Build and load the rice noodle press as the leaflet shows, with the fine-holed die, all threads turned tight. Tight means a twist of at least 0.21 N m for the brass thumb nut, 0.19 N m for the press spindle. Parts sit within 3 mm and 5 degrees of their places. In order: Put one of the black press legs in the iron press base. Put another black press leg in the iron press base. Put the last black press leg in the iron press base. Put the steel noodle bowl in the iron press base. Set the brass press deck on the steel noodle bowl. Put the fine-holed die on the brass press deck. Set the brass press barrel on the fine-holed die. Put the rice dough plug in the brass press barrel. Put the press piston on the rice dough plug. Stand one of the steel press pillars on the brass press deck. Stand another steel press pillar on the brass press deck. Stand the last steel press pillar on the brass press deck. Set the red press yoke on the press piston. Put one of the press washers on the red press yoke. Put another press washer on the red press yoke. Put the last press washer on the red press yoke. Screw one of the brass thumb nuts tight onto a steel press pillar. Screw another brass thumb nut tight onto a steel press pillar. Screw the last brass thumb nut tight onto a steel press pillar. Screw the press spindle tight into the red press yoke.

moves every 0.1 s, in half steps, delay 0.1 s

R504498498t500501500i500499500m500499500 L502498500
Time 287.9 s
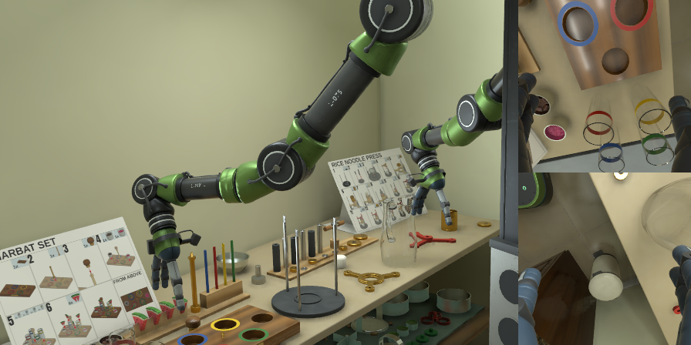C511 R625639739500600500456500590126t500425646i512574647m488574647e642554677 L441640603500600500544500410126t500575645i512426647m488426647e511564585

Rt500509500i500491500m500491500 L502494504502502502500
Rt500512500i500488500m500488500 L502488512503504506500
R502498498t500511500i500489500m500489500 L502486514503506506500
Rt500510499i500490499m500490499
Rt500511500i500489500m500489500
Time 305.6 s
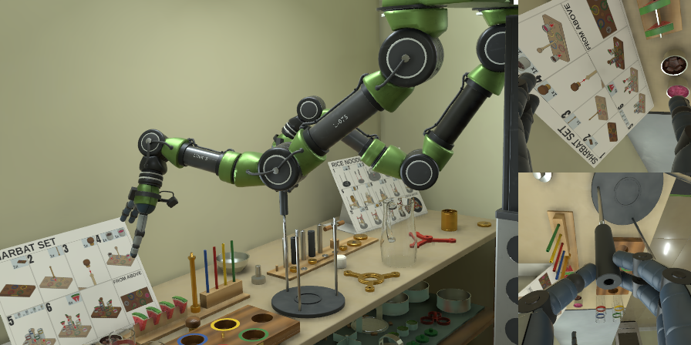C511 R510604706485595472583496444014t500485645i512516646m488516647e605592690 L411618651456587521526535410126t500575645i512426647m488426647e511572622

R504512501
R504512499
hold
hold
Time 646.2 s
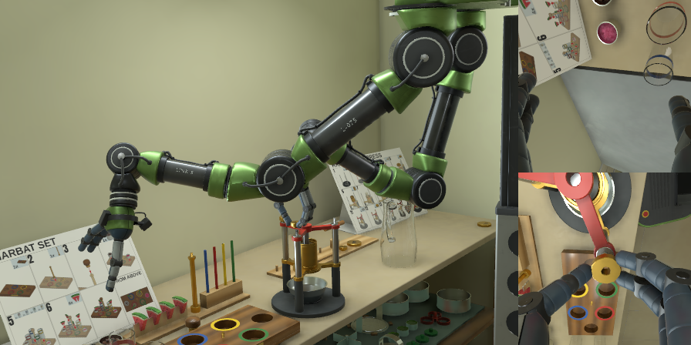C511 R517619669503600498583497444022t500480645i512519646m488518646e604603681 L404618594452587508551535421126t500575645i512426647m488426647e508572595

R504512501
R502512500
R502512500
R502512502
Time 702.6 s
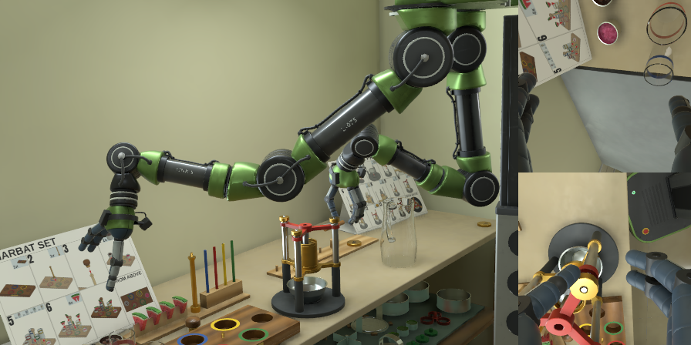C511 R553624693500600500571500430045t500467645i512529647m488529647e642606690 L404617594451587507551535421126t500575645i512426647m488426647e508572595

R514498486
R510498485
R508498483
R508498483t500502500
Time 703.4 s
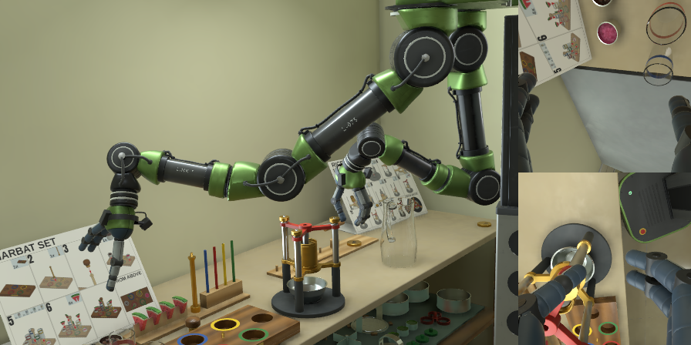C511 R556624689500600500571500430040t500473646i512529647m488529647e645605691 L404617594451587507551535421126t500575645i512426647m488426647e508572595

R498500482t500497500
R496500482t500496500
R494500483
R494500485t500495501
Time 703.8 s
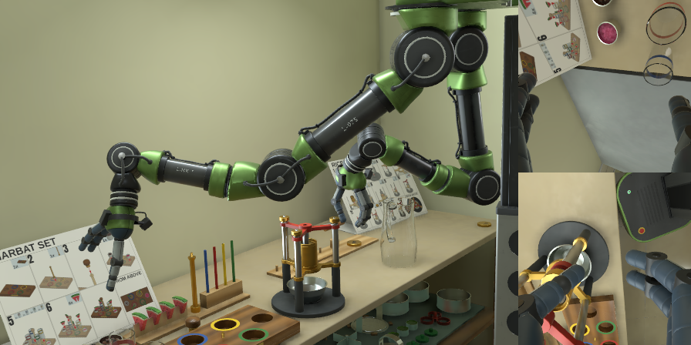C511 R556624686500600500571500430041t500471645i512529647m488529647e644605692 L404617594451587507551535421126t500575645i512426647m488426647e508572595

R492500485t500495501
R490500487t500494501
R487500492
R485500494t500494501
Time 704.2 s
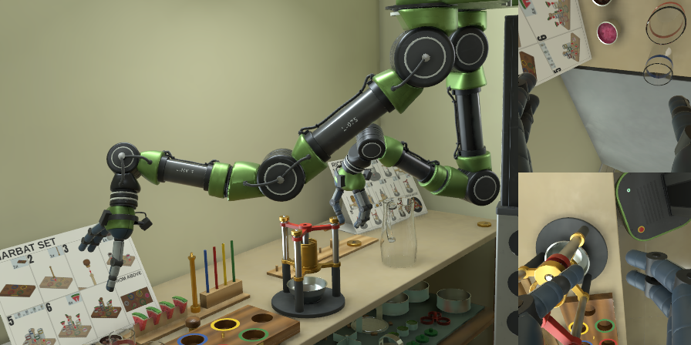C511 R555624684500600500571500430042t500470645i512529647m488529647e643606692 L404617594451587507551535421126t500575645i512426647m488426647e508572595

R485500496t500493501
R483500496
R484500498t500492501
R484500498t500491501
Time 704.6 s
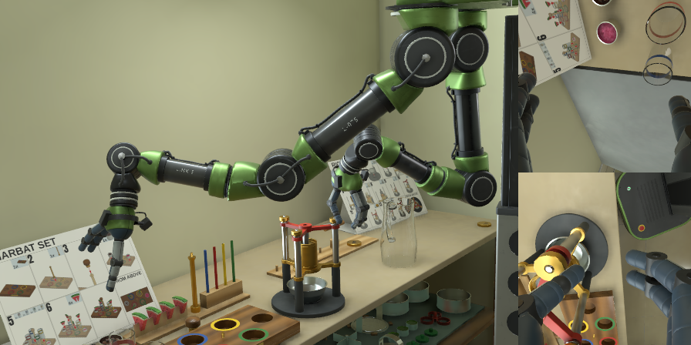C511 R552624683500600500572500430041t500471645i512529647m488529647e640606691 L404617594451587508551535422126t500575645i512426647m488426647e508572595

R486500502t500491501
R487500506t500490501
R487500512
R488500514t500491501
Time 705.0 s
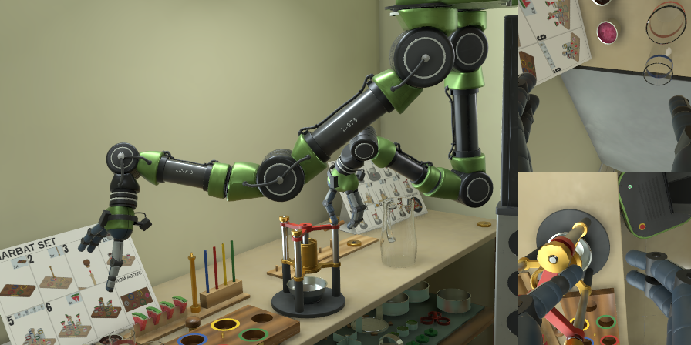C511 R550624682500600500572500431043t500469645i512529647m488529647e638606690 L404618594451587508551535422126t500575645i512426647m488426647e508572595

R490500513
R490500513
R492500513
R494500515t500497500
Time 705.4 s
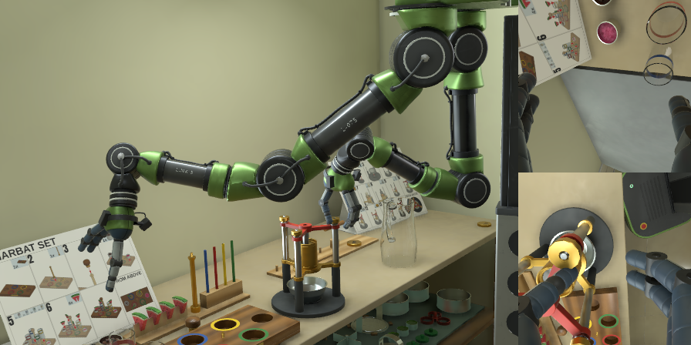C511 R547624684500600500572500431049t500463646i512529647m488529647e636607690 L404618594452587508551535421126t500575645i512426647m488426647e508572595

R498500516t500499500
R500500516t500501500
R500500516t500502500
R500500516t500503500
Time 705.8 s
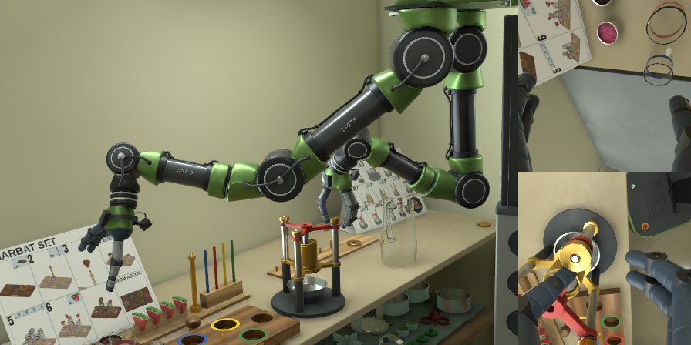C511 R546625686500600500572500431049t500463646i512529647m488529647e635607689 L404618594452587508551535421126t500575645i512426647m488426647e508572595

R500498518t500503499
R502498518t500503499
R508498517t500503499
R512500515t500503500
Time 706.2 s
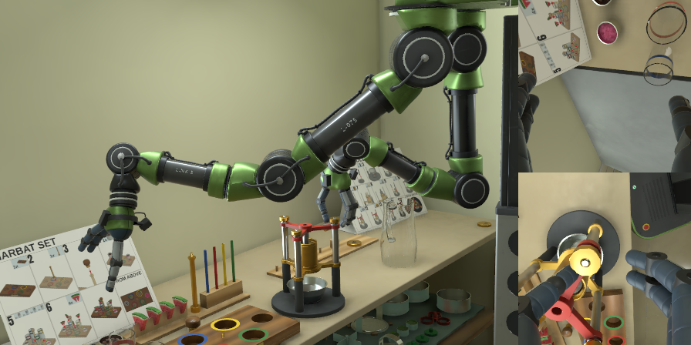C511 R546625689500600500572500431046t500466645i512529647m488529647e635607689 L404618594452587508551535421126t500575645i512426647m488426647e508572595

R514500512t500503500
R516500512t500504500
R516500512t500505500
R516500512
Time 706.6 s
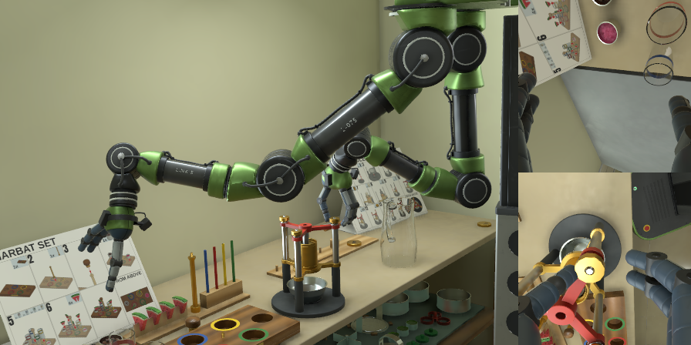C511 R547625691500600500572500431047t500465646i512529647m488529647e637607689 L404618594452587508551535421126t500575645i512426647m488426647e508572595

R517500510t500506499
R519500506t500506499
R521498503t500507499
R520498499
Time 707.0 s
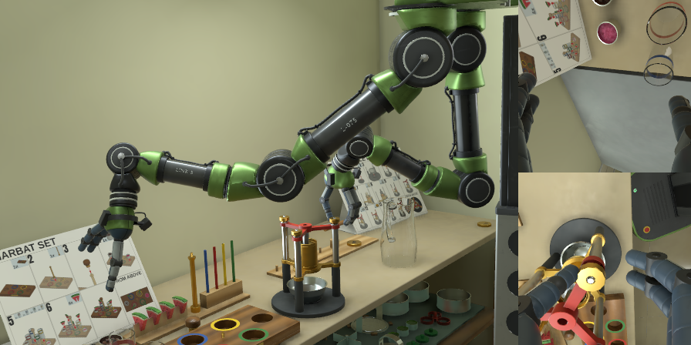C511 R549625692500600500572500430046t500466646i512529647m488529647e639606689 L404618594452587507551535421126t500575645i512426647m488426647e508572595

R520498499
R520500497t500508499
R520500495
R517500494t500508498
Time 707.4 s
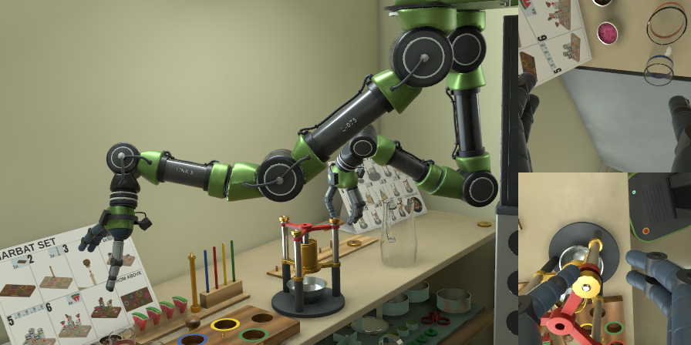C511 R552625693500600500572500430045t500467646i512529647m488529647e642606690 L404617594451587507551535421126t500575645i512426647m488426647e508572595

R515500490
R514498486
R512498484
R510498483
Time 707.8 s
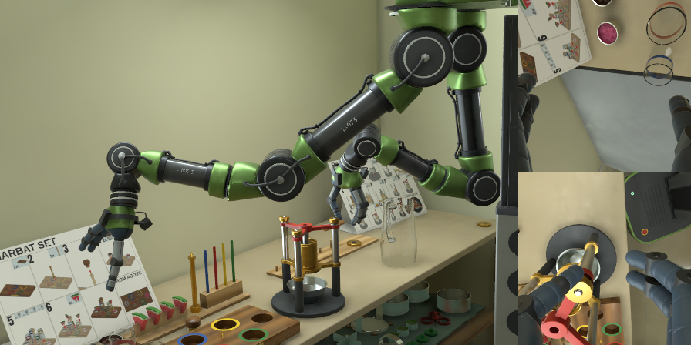C511 R554625692500600500571500430041t500471645i512529647m488529647e644606690 L404617594451587507551535421126t500575645i512426647m488426647e508572595

R510498483t500503500
R510498485t500501500
R508498483
R504500483t500498501
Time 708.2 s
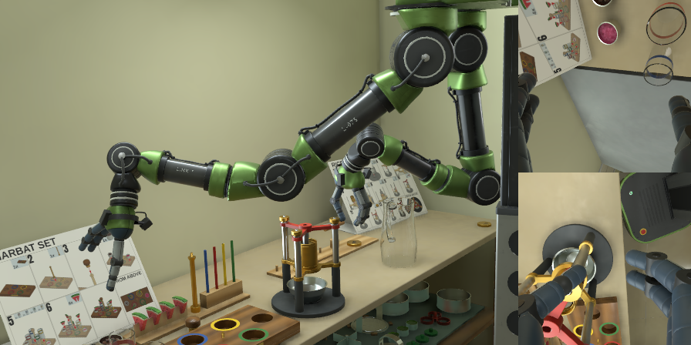C511 R556625690500600500571500430039t500473644i512529647m488529647e645605691 L404617594451587507551535421126t500575645i512426647m488426647e508572595

R500500484
R498500484t500497501
R498500482t500496501
R498500482
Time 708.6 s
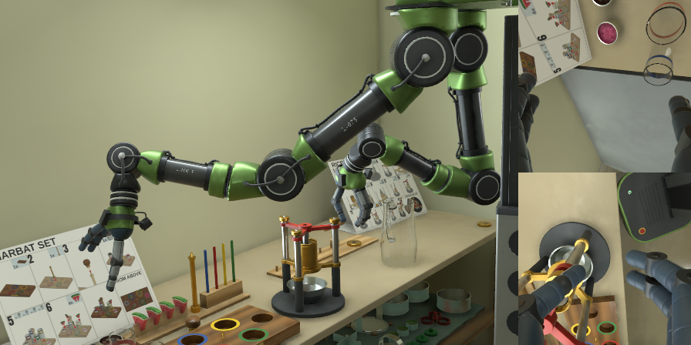C511 R556625687500600500571500430040t500472645i512529647m488529647e645605692 L404617594451587507551535421126t500575645i512426647m488426647e508572595

R496500482t500495501
R494500485t500495500
R491500489t500495500
R487500492t500495500
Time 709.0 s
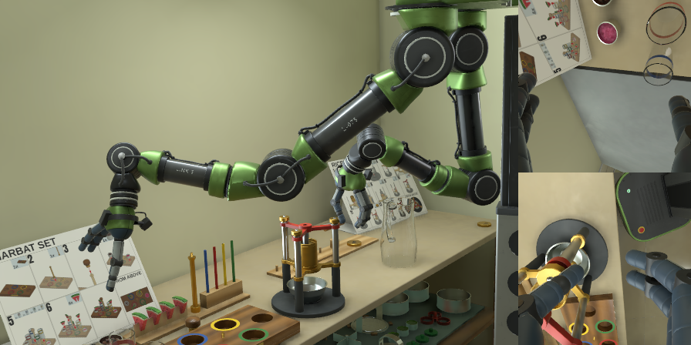C511 R555625684500600500571500430042t500470645i512529647m488529647e644606692 L404617594451587507551535421126t500575645i512426647m488426647e508572595

R485500492t500494501
R485500492
R485500494t500493501
R485500496t500492501
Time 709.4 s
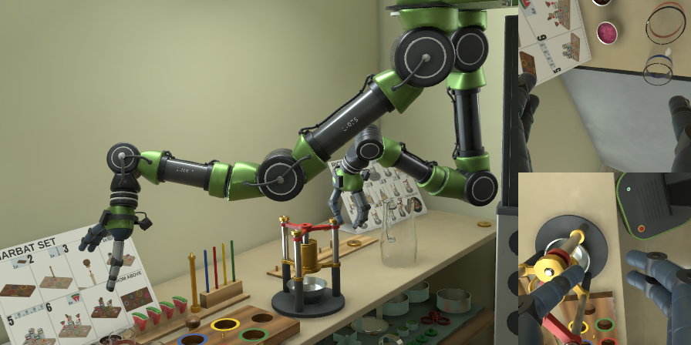C511 R553625683500600500572500430041t500471645i512529647m488529647e641606691 L404617594451587508551535422126t500575645i512426647m488426647e508572595

R486500500t500492501
R486500504t500491501
R487500506
R487500510t500491501
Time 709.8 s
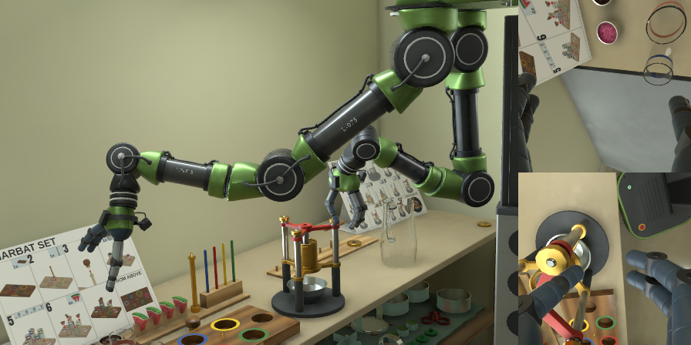C511 R551625682500600500572500430042t500470645i512529647m488529647e639606691 L404618594451587508551535422126t500575645i512426647m488426647e508572595

R485502512
R485502512t500491501
R488502514t500491501
R492500513
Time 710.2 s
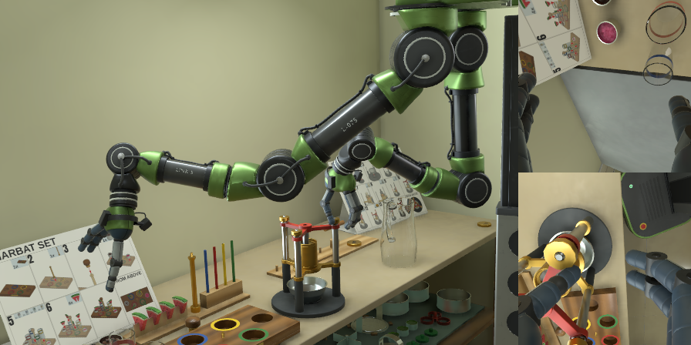C511 R548625683500600500572500431046t500466646i512529647m488529647e637607690 L404618594452587508551535422126t500575645i512426647m488426647e508572595

R496500515
R498498514t500498500
R498498516t500500501
R498498516t500501500
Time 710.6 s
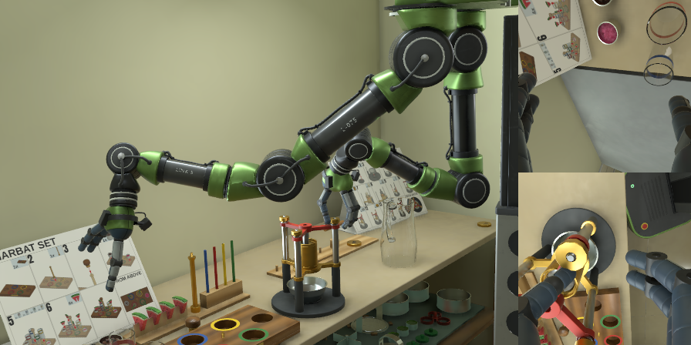C511 R547625685500600500572500431050t500462646i512529647m488529647e636607690 L404618594452587508551535421126t500575645i512426647m488426647e508572596

R498500516t500502500
R500500516t500503499
R502500518t500503500
R506498517t500504500
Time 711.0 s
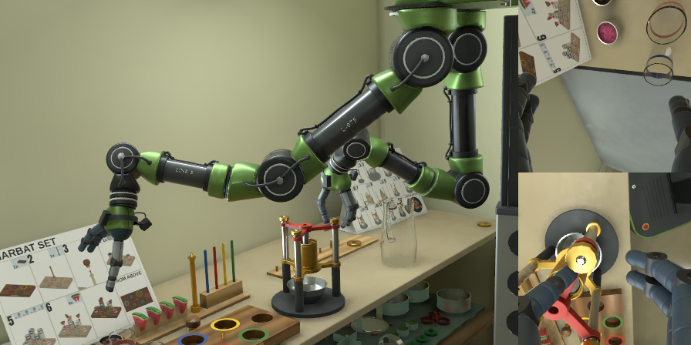C511 R546625687500600500572500431047t500465646i512529647m488529647e635607689 L404618594452587508551535421126t500575645i512426647m488426647e508572595

R510498515
R512498515t500503499
R514500514t500504499
R514500514
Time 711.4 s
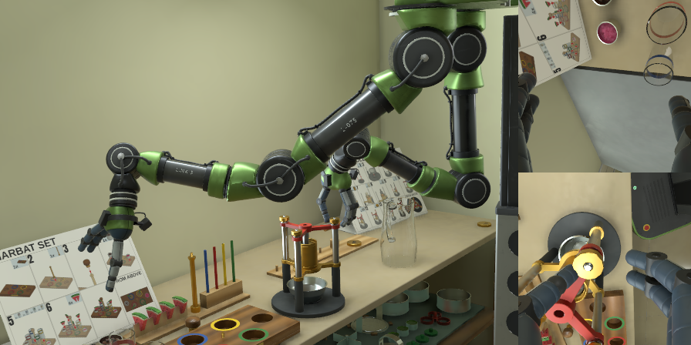C511 R546625690500600500572500431047t500466646i512529647m488529647e636607689 L404618594452587508551535421126t500575645i512426647m488426647e508572595

R516500514t500505499
R517498510
R519498508t500505499
R521498503t500506499
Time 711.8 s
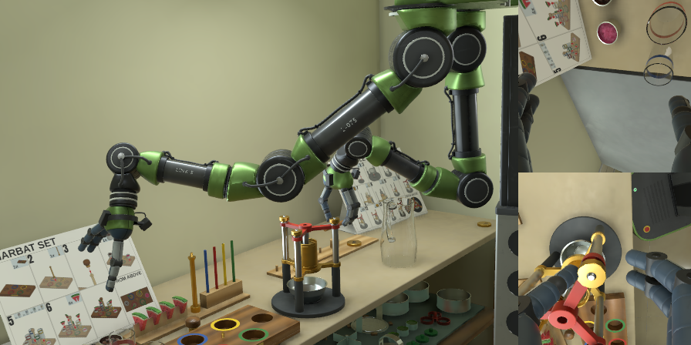C511 R548625692500600500572500430046t500466646i512529647m488529647e638606689 L404618594452587507551535421126t500575645i512426647m488426647e508572595

R520500501
R520500501t500507499
R520500499t500508499
R520498497
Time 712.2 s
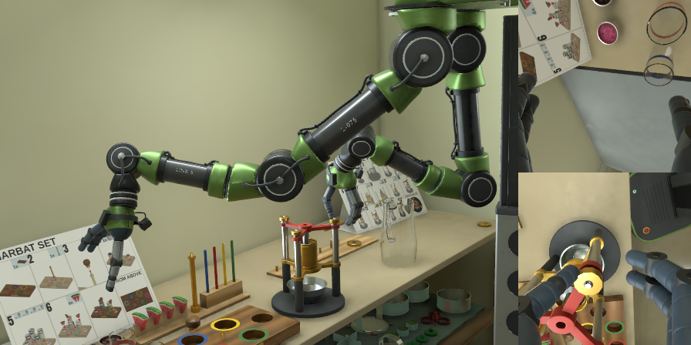C511 R551625693500600500572500430046t500466646i512529647m488529647e641606690 L404618594452587507551535421126t500575645i512426647m488426647e508572595

R517498494
R517498490t500508498
R515500488
R514500486
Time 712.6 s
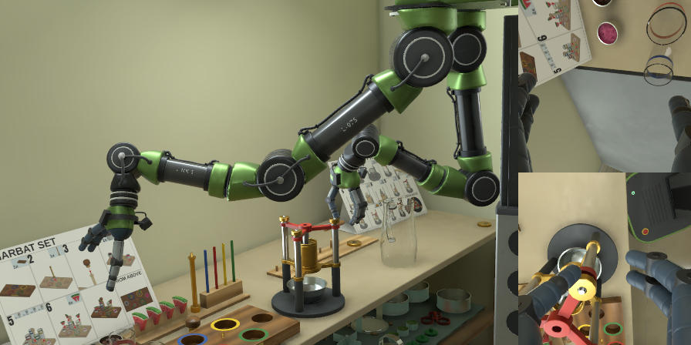C511 R553625692500600500571500430044t500468645i512529647m488529647e643606690 L404617594451587507551535421126t500575645i512426647m488426647e508572595

R512498484
R512498484t500504500
R510498485
R506498485t500501500
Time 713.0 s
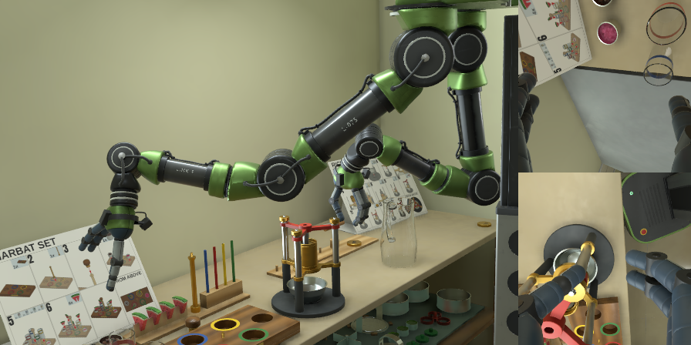C511 R555625690500600500571500430040t500472645i512529647m488529647e645605691 L404617594451587507551535421126t500575645i512426647m488426647e508572595

R504498483t500499500
R502500482
R500500482t500496501
R500500484t500496501
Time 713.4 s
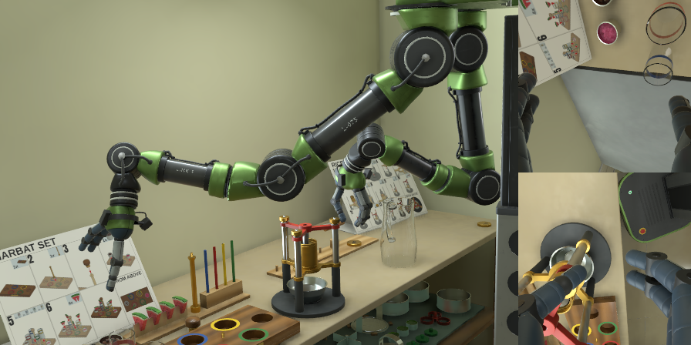C511 R556625688500600500572500430039t500473644i512529647m488529647e645605691 L404617594451587507551535421126t500575645i512426647m488426647e508572595

R500500484t500495501
R498500486t500495501
R494500487t500494501
R490500487
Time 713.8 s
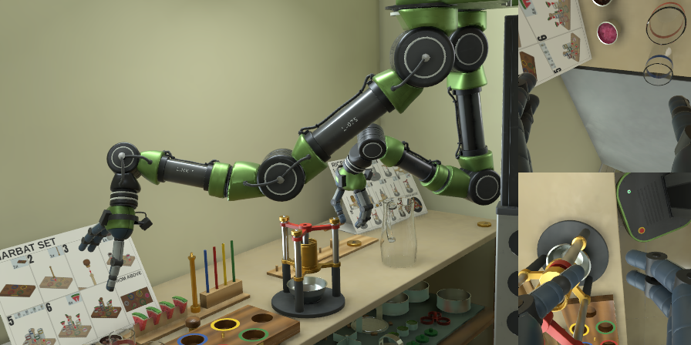C511 R556625686500600500571500430041t500471645i512529647m488529647e644605692 L404617594451587507551535421126t500575645i512426647m488426647e508572595

R488500487t500494501
R487500490
R485500490t500493501
R485500490
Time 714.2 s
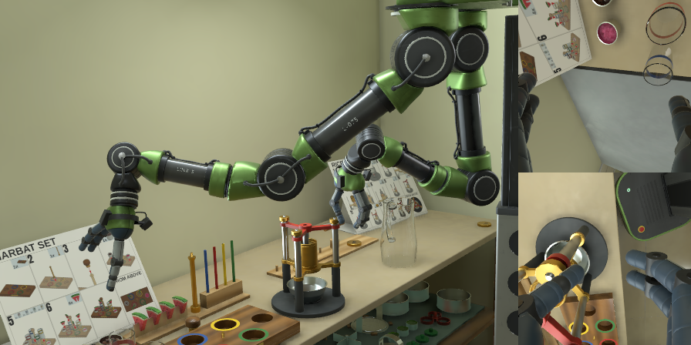C511 R554625684500600501571500430041t500471645i512529647m488529647e642606692 L404617594451587507551535421126t500575645i512426647m488426647e508572595

R483500492t500492501
R484500498t500491501
R484500504t500492501
R487500508
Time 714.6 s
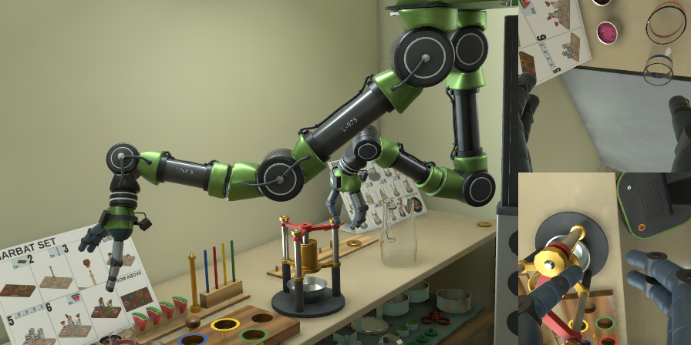C511 R552625682500600500572500430043t500469645i512529647m488529647e639606691 L404618594452587508551535422126t500575645i512426647m488426647e508572595

R487500508t500492501
R485500508t500491501
R483500510t500490501
R483502512t500489501
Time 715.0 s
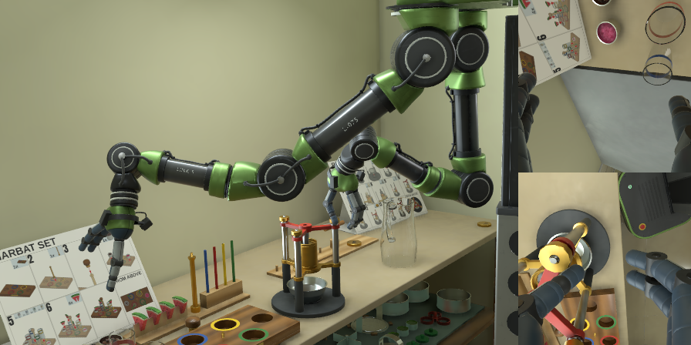C511 R550625682500600500572500430041t500471645i512529647m488529647e637606690 L404617594451587508551535422126t500575645i512426647m488426647e508572595

R488502516t500488501
R494500517
R498500516t500495500
R498498516t500498500
